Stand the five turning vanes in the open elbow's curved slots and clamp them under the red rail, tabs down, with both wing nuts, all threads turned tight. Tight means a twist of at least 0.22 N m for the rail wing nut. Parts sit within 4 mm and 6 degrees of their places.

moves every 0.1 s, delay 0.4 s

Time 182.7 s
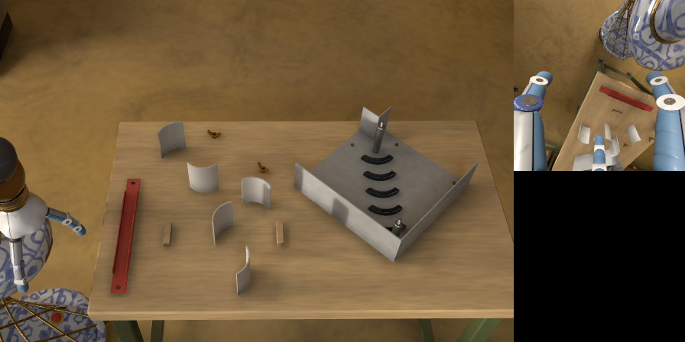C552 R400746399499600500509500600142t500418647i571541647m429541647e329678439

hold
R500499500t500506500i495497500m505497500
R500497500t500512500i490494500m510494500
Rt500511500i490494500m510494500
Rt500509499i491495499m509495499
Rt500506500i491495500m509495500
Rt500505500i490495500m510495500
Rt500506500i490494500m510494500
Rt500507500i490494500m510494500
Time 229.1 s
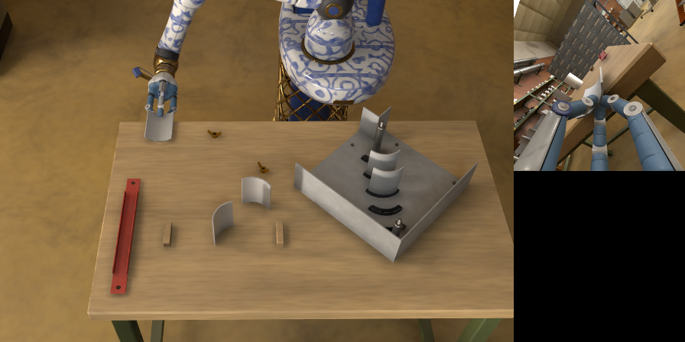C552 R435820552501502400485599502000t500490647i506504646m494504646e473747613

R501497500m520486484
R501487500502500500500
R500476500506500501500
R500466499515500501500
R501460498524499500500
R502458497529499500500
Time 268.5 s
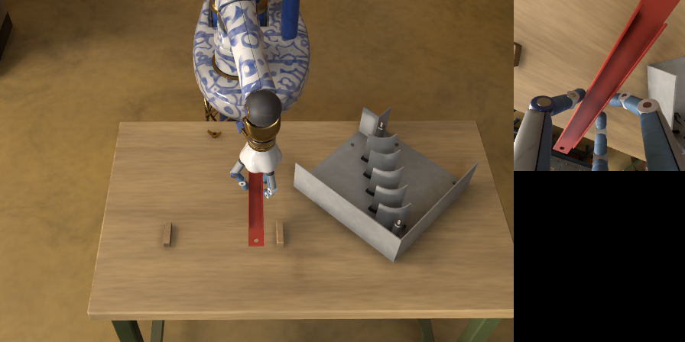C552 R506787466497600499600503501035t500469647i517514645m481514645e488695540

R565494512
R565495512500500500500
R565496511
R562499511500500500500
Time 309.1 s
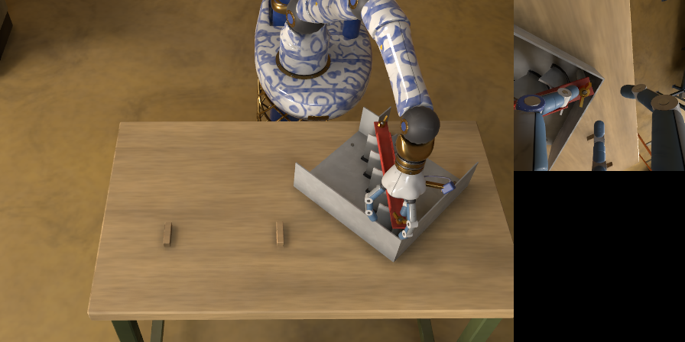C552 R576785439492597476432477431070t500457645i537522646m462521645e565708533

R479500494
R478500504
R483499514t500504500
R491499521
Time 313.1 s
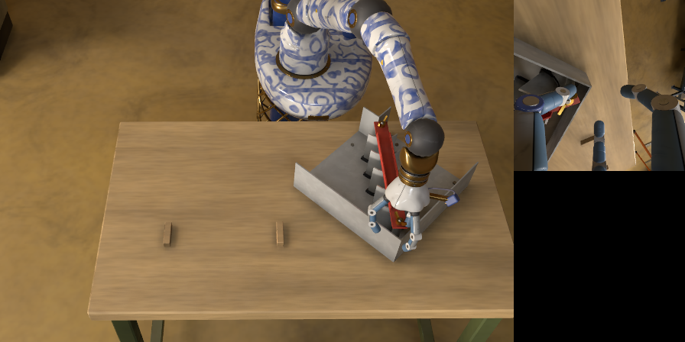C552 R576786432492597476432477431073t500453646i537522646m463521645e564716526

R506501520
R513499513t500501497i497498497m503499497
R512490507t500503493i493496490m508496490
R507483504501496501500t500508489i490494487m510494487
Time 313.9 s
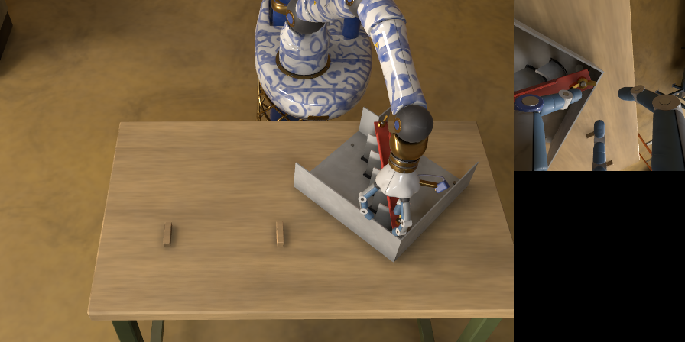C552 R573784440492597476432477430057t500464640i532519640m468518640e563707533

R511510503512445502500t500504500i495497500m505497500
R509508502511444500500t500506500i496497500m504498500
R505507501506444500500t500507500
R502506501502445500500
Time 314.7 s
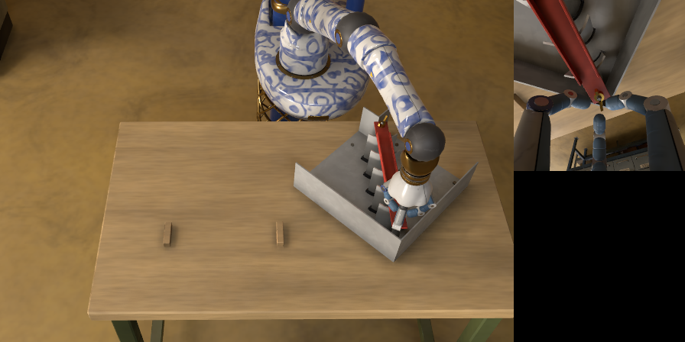C552 R581786442500600500566500424023t500479633i516509633m484510633e557721521

Ri501501501m499501501
hold
R499501500500500500500
R500508501500496500500
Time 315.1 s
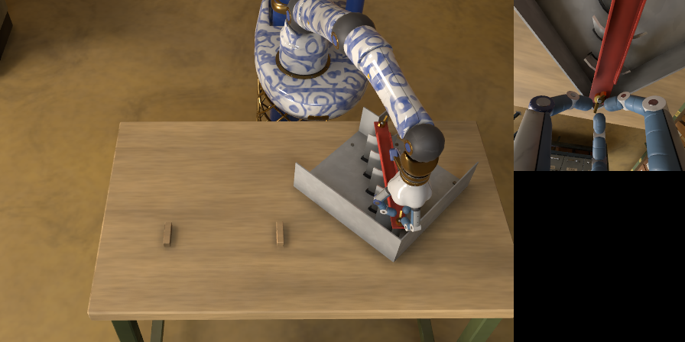C552 R581787443500600500597500475019t500481633i515508632m485508632e555722520

R500515501
R500512500500515500500
R500504500500537500500
R500500500500548500500m499499500
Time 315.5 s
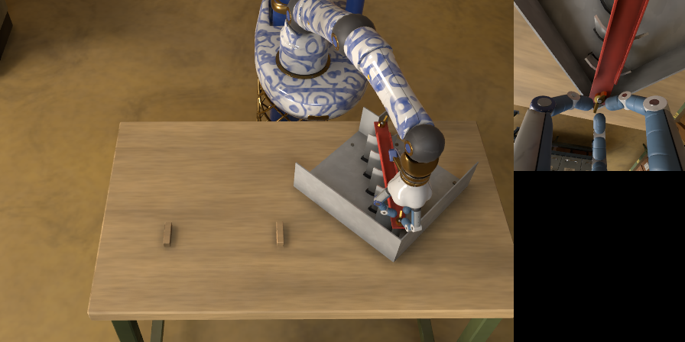C552 R581788442500600500597500476020t500482633i516509633m485509633e555722520

R499500500501551500500m499498500
R499500500501552500500m498497500
R499500500500551500500
R499500501500551500500m498496500
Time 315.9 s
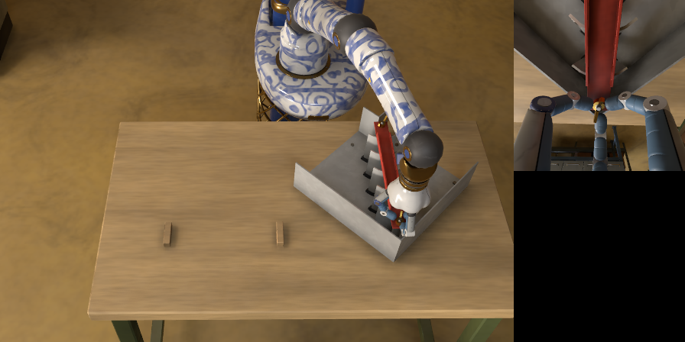C552 R581792443500600500589500455020t500482633i516509633m485511633e556722520

R499500501501551500500m498495500
R499500501501551500500
R499500502501551500500
R499500503500550499500m495491500
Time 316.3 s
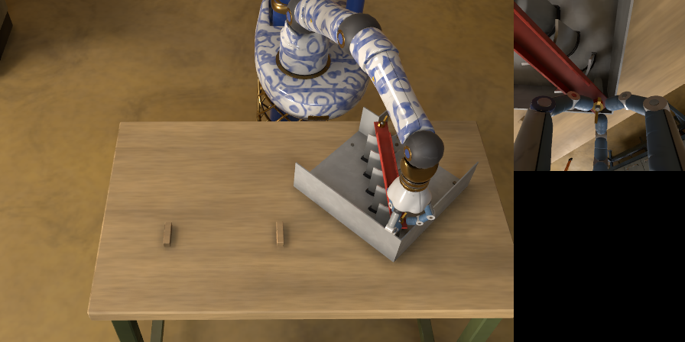C552 R582792442500600500534500406020t500482633i516509633m485512633e559722520

R500500504500547500500m493488500
R501500503501540500500
R502500503501532500500t500502499m489485500
R502500503500519500500m488485500
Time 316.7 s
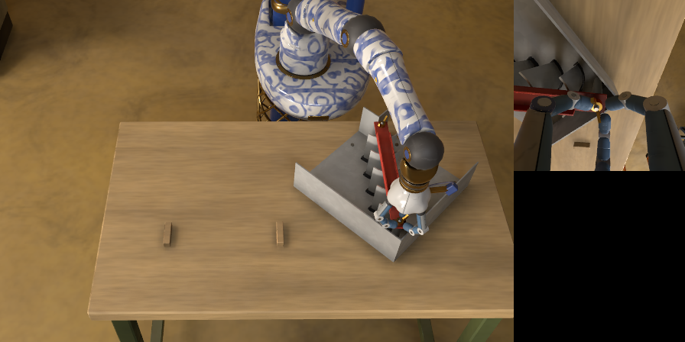C552 R581792442500600500452500412021t500481633i516509633m489516632e561723521

Rm487484501
Rt500504498m486483500
Rt500505498m485483500
R504500503500499500500m484482500
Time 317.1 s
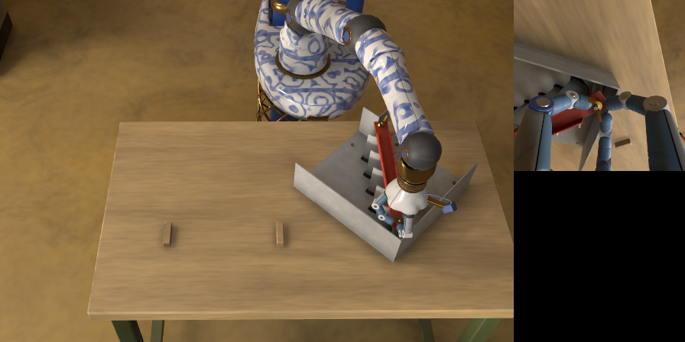C552 R580791442500600501414500448022t500480634i516509633m492516631e562724521

R504500503500490500500t500506498m483481500
R504500503499479500500m483481500
R503500504499469500500t500506497m483481499
R503498505500463500500m485481499
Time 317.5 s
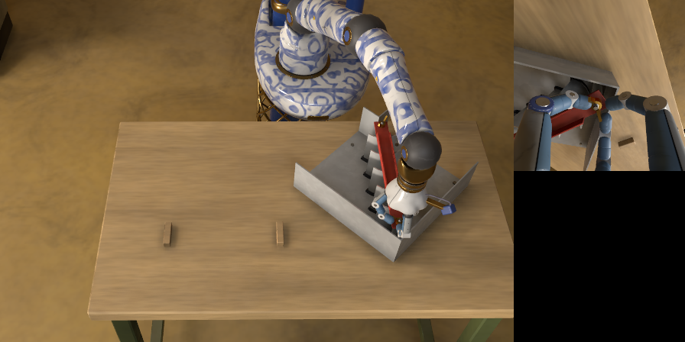C552 R580791442500600500414500450022t500480633i516509633m491516631e562723521

R502493505500466500500
R500486505500473500500t500500498i502501500m486484498
R499478505500485500500t500491501i507504500m482489497
R500473506500495500500t500483503i512507500m479493495
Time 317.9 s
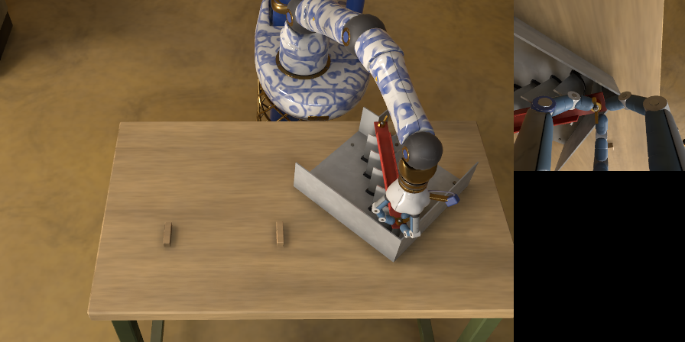C552 R581792441500600500432500427020t500482633i516509633m485512632e562723521

R498471509t500482506i515509506m489511505
R496472514t500482512i515509512m495518513
R494471520t500488511i511507511m500516513
R494473522m501510508
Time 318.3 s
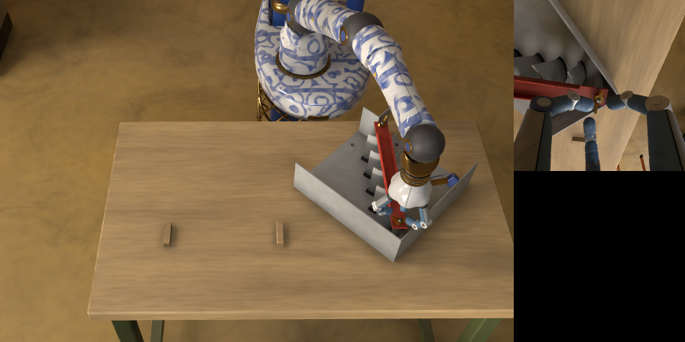C552 R581785443500600500466500406033t500480632i519511633m468498631e560722521

R494477519m503507503
R495482515t500499501
R497490509t500500499
Rt500499500
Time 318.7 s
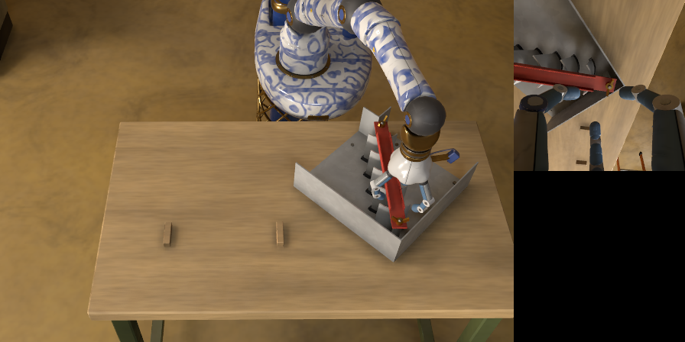C552 R580774448500600500466500406066t500460643i535520643m460515642e559713527

R500499500t500499500
hold
hold
hold
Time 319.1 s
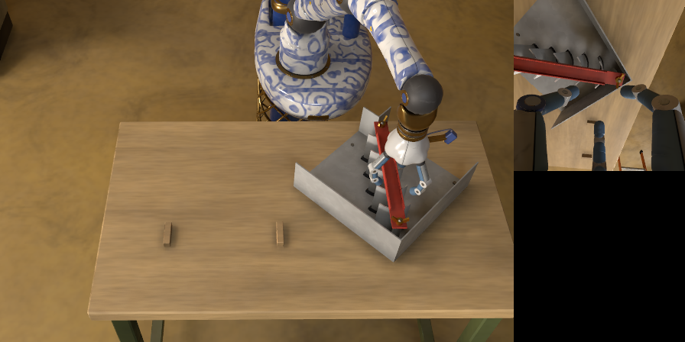C552 R578767455500600500466500406069t500458645i537522645m462522645e557704534

hold
hold
hold
hold
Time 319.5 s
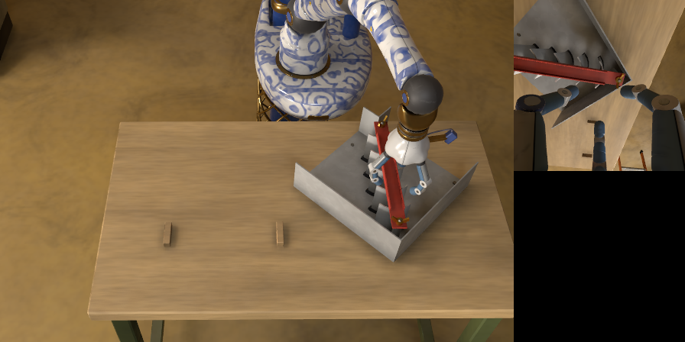C552 R578767455500600500466500406070t500457645i537522645m463522645e557704533

hold
hold
hold
hold
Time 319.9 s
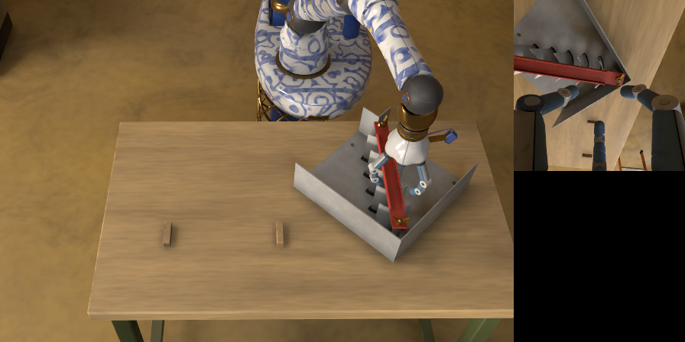C552 R578767455500600500466500406070t500457645i537522645m463522645e557705533

done
